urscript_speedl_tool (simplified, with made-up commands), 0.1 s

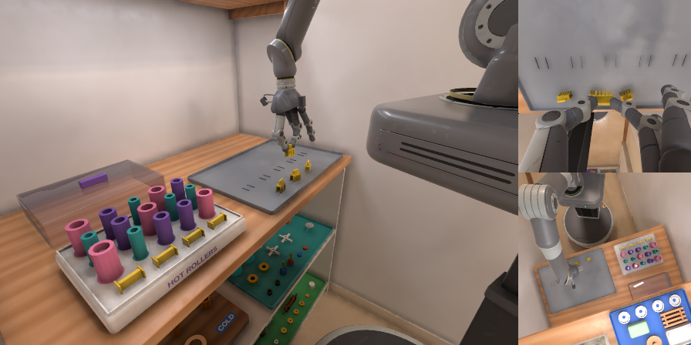R 97 271 799, 9 99 -5, 66 -2 75, 19, tips 0 -24 176, 30 103 173, 0 18 178, -30 98 175. Base. Camera 392, -1 43 90, 100 2 0

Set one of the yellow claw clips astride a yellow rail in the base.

speedl(in_tool([0.000, -0.245, -0.030, 0.05, -0.16, -0.04]), a=5)
rq_move(249)
set_thumb([0.000, 0.000, 0.000])
set_index([0.000, 0.000, 0.000])
set_middle([0.000, 0.000, 0.000])
set_ring([0.000, 0.000, 0.000])
set_base([0.000, 0.000, 0.00])
